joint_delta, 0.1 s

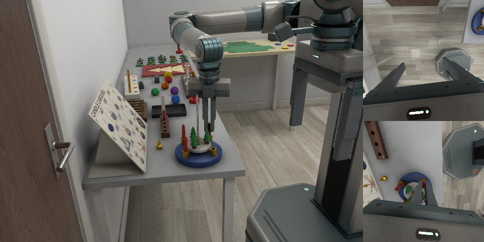R joints 88 17 -95 113 -94 86 30, 487 4 82, 0 -1 -100, -92 40 -1, 10. L joints 106 80 -84 125 105 -106 48, 413 441 260, 0 0 -100, 0 -100 0, 128. Torso joints 582. Base. Camera 766 892 541, -18 -89 -42, -97 22 -4

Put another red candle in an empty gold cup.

R495501496499496496498496 L500499500497501499499500 T499 B500500500
